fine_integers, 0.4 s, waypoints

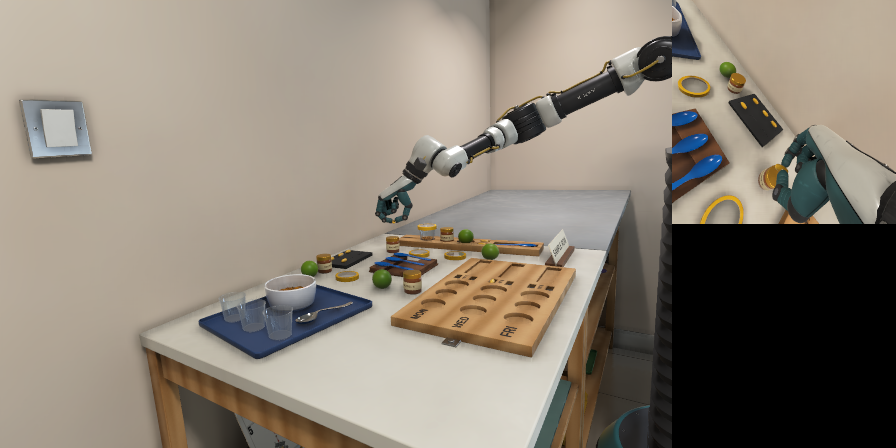R 333 -765 85, 0 0 -100, 39 -92 0, 0, tips 18 35 106, 19 55 108, 7 44 64, -10 42 57, -22 41 52. Base. Camera 1351 -178 316, -78 -60 -18, -60 80 -7
33285,-76547,8485,-30785,-6179,-26,0,1788,3495,10624,1881,5508,10776,657,4430,6414,-977,4239,5721,-2175,4140,5234,0,0,0

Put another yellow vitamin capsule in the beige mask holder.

39188,-62406,8510,-31160,-4033,-64,0,1829,3824,10505,1962,5118,10517,658,4432,6406,-986,4211,5737,-2145,4143,5236,-16,-9,0
